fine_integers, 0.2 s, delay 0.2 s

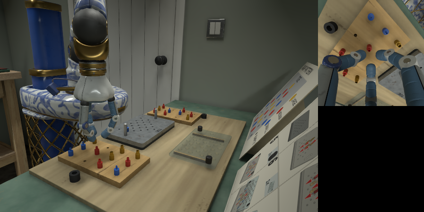R 403 -277 84, -1 1 -100, -20 98 1, 20, tips 0 -18 147, 16 9 147, -16 9 147. Base. Camera 764 -625 301, -45 85 -28, 88 48 3
40306,-27698,8382,3105,-31160,-194,2043,0,-1848,14697,1569,901,14670,-1558,915,14666,0,0,0

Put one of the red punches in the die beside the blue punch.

40367,-28073,6466,3882,-31147,-91,2068,0,-1869,14706,1550,883,14668,-1542,899,14664,15,-22,6
